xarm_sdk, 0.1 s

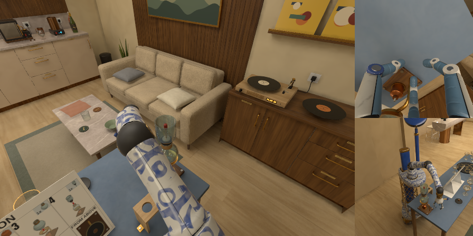R 648 57 920, 0 2 -100, 61 -79 -1, 44, tips 0 -30 147, 26 16 146, -26 15 147. Base. Camera 18 111 1622, 71 -31 -63, -41 -91 0
arm.set_servo_cartesian([648.4, 57.3, 920.1, -179.2, -0.7, 37.5])
arm.set_gripper_position(266)
arm.move_thumb(0.0, -30.0, 146.7)
arm.move_index(26.0, 15.6, 146.4)
arm.move_middle(-26.4, 14.7, 146.8)
base.move(0.0, 0.0, 0.0)

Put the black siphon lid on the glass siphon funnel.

arm.set_servo_cartesian([648.5, 60.7, 919.8, -179.4, -0.5, 37.5])
arm.set_gripper_position(267)
arm.move_thumb(0.0, -29.5, 146.6)
arm.move_index(26.0, 14.6, 146.4)
arm.move_middle(-26.3, 14.6, 146.8)
base.move(7.6, 31.7, 4.2)
